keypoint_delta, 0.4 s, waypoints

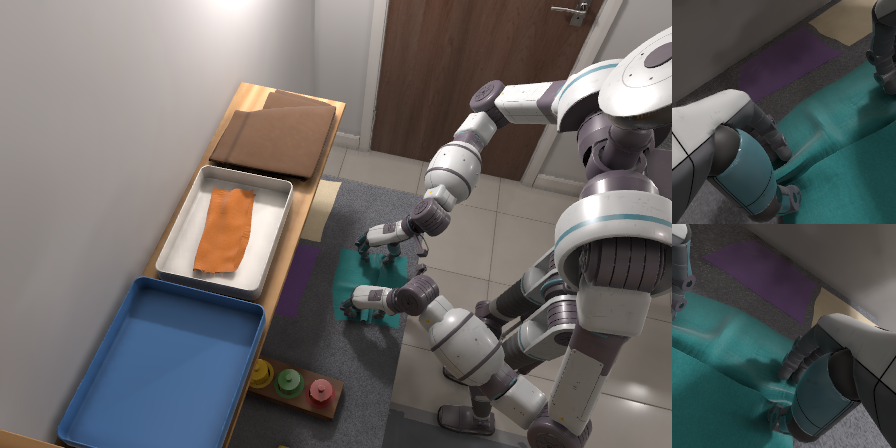R 186 1502 938, -2 100 -3, -97 -2 24, 40, tips 22 34 152, 30 91 154, 6 98 154. L 145 1502 757, -1 100 6, 97 2 -24, 39, tips 22 -29 152, 29 -83 154, 6 -94 154. Base. Camera 1522, 3 82 58, 100 -4 0

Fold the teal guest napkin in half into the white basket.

R501502500505500499496500501t500495501i500499500m500499500 L501502499506499499497500501t499503500i501501500m500502500 B500500500
